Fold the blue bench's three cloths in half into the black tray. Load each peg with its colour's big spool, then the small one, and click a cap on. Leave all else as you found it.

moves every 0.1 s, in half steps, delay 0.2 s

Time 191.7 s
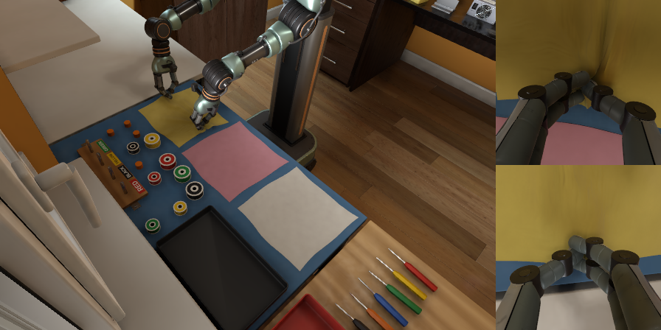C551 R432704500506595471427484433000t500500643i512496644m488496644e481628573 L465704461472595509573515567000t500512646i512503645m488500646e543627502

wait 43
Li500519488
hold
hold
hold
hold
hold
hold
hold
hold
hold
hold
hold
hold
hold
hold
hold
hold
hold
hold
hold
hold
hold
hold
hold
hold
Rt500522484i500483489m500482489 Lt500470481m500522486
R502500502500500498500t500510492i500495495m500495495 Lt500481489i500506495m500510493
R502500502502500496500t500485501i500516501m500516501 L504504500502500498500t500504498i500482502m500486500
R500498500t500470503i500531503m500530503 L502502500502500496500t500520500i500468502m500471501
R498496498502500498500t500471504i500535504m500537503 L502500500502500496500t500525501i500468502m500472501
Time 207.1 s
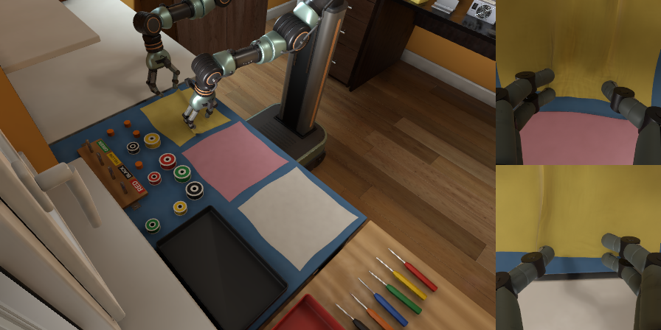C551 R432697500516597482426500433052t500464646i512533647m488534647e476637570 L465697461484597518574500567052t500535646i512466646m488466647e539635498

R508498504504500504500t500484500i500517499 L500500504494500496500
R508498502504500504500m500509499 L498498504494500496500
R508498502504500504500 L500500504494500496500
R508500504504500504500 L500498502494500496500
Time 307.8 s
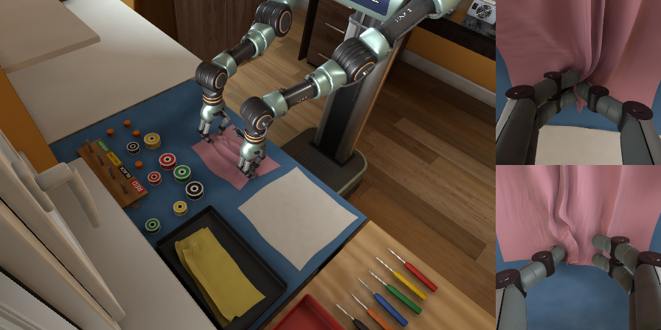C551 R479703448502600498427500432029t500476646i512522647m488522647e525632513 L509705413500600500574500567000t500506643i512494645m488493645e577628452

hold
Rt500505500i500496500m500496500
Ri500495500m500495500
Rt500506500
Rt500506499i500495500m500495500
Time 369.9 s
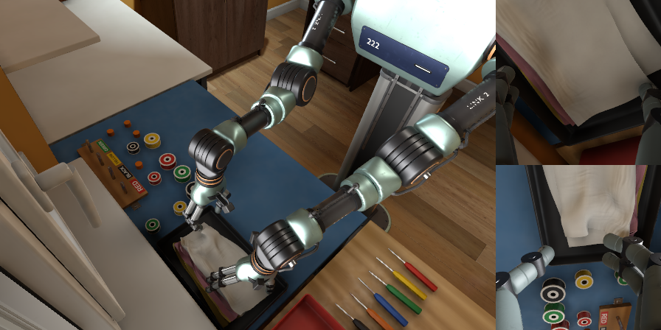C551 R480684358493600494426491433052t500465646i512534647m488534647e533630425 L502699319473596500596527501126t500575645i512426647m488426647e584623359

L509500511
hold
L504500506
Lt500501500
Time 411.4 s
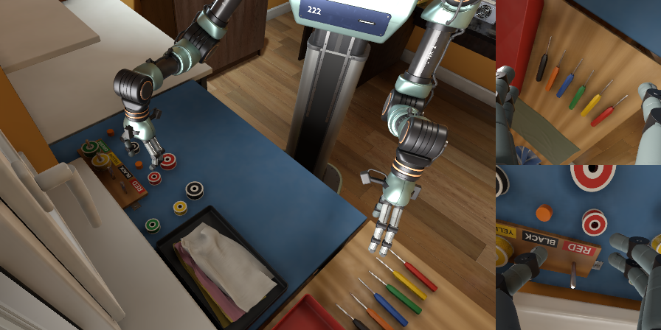C551 R432686405493599487588500452066t500458645i512541646m488541646e467639485 L580668342485592463534540585126t500575645i512426647m488426647e614651430

R570508476500514500500
R572510476500514500500
R572514476498514500500
R572514476498512502500
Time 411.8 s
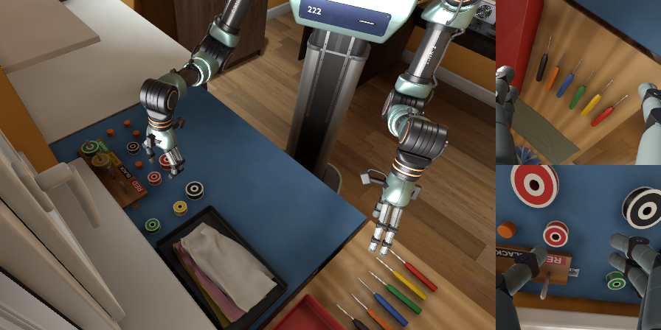C551 R446688400491599488582500443066t500458645i512541646m488541646e479645480 L580668342485592463534540585126t500575645i512426647m488426647e614651430

R572516476498512502500
R568516476498512502500
R551512481498510502500
R531506490
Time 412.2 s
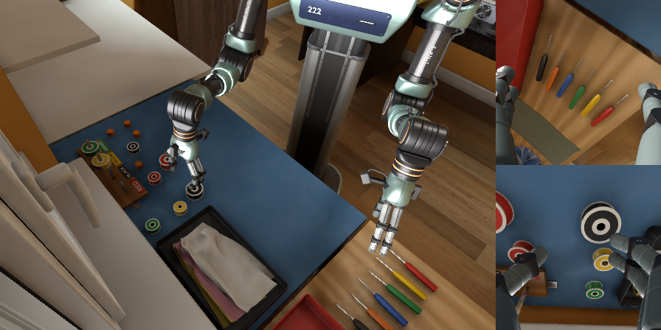C551 R462692395489599488576500435066t500458645i512541646m488541646e495650475 L580668342485592463534540585126t500575645i512426647m488426647e614651430

R514502497
hold
R500500502500502500500
hold
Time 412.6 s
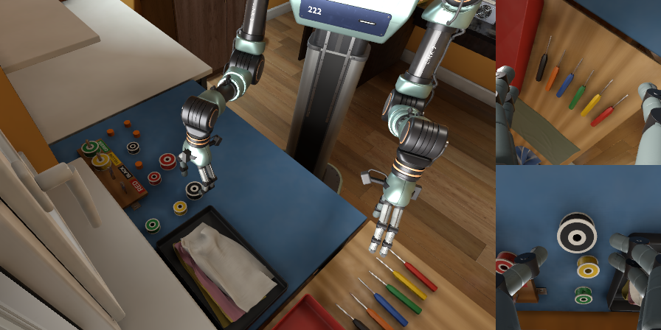C551 R468693392488599487574500433066t500458645i512541646m488541646e503650473 L580668342485592463534540585126t500575645i512426647m488426647e614651430

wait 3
R500498502
R498500502
hold
R500498502
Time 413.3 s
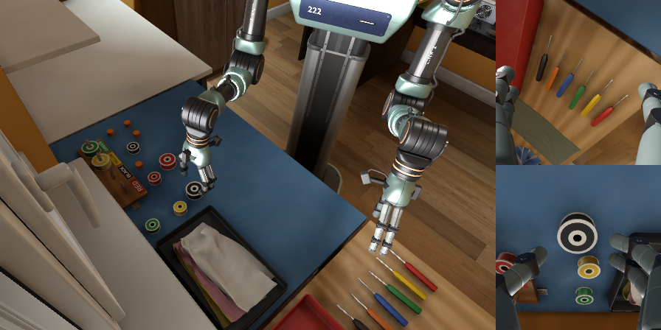C551 R467694392488599488573500432066t500458645i512541646m488541646e503650473 L580668342485591463534540585126t500575645i512426647m488426647e615651430

hold
hold
R500502502
R500506502
R500514502
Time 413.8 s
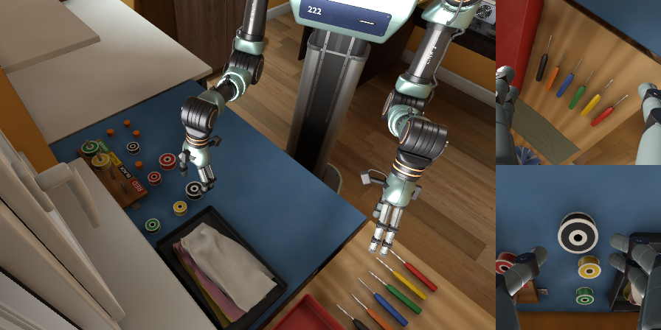C551 R467694392488599488573500432066t500458645i512541646m488541646e503650473 L580668342485591463534540585126t500575645i512426647m488426647e615651430

R502520502
R502524502
R500524504
R500524502
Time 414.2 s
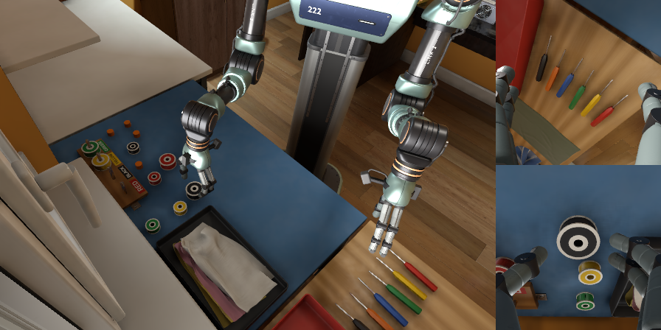C551 R467698393488599488573500432066t500458645i512541646m488541646e503651473 L580668342485592463534540585126t500575645i512426647m488426647e615651430

R500522502
R500514502
R500508502
hold
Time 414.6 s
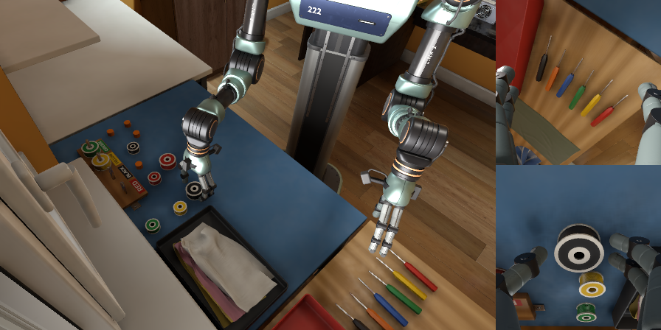C551 R467703393488599488573500432066t500458645i512541646m488541646e503651474 L580668342485592463534540585126t500575645i512426647m488426647e615651430

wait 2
Rt500505500i500495500m500495500
hold
Rt500505500i500495500m500495500
Rt500505500i500495500m500495500
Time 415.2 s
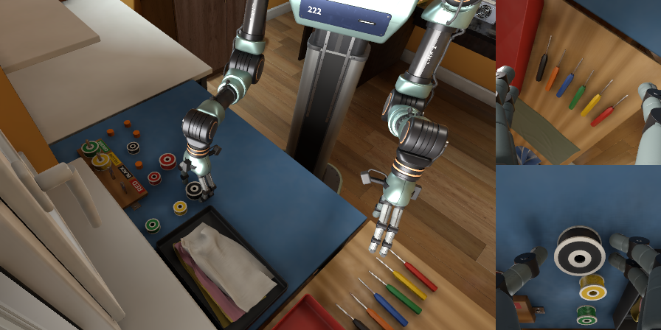C551 R467704393488599488573500432065t500458645i512540646m488540646e503651474 L580668342485592463534540585126t500575645i512426647m488426647e615651430

Rt500505500i500495500m500495500
Rt500505500i500495500m500495500
Rt500505500i500495500m500495500
Rt500505500i500495500m500495500
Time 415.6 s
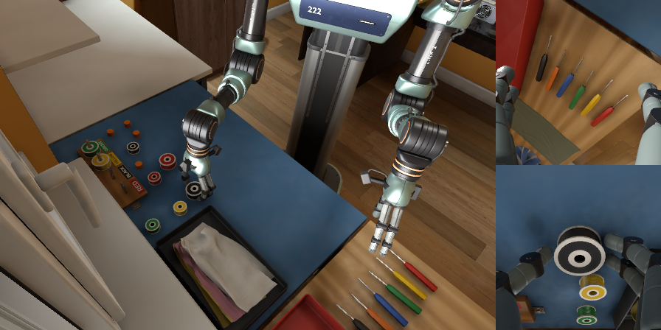C551 R467704393488599488573500432052t500465645i512534646m488534646e503651474 L580668342485592463534540585126t500575645i512426647m488426647e615651430

Rt500501500i500500501m500499500
Rt500506499i500496499m500496499
Rt500512497i500491498m500491498
Rt500517495i500487497m500487497
hold
Rt500516496i500487497m500486497
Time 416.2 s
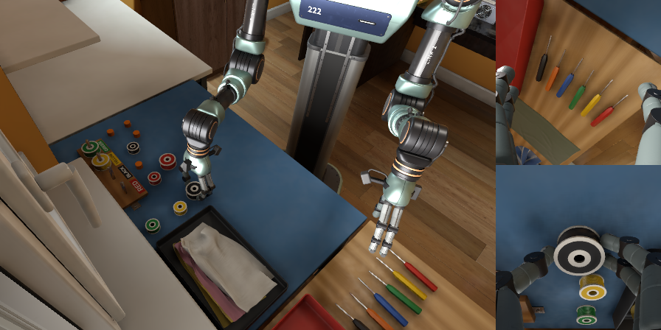C551 R467704393488599488573500432045t500469645i512531646m488531646e503651474 L580668342485592463534540585126t500575645i512426647m488426647e615651430

hold
hold
R500492502t500516496i500487497
R500484502
R500472502
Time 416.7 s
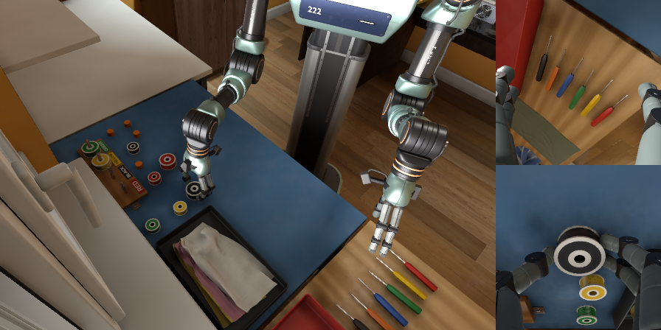C551 R467704393488599488573500432043t500470645i512530646m488530646e503651474 L580668342485592463534540585126t500575645i512426647m488426647e615651430

R500462502
R496458504500498500500
R490462505
R477468509500496500500
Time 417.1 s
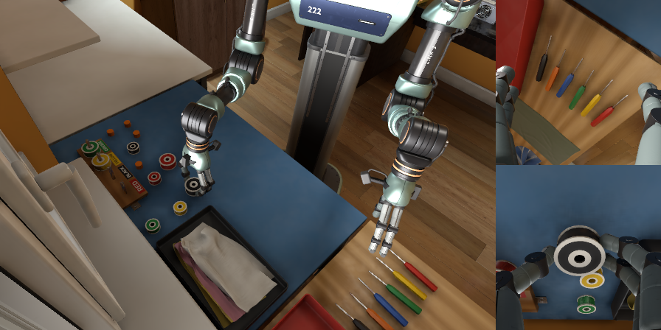C551 R467698393488599487574500432043t500470645i512530646m488530646e503651474 L580668342485592463534540585126t500575645i512426647m488426647e615651430

R465470514500492498500
R451472519502488498500
R441472520502486498500
R437476522502484498500
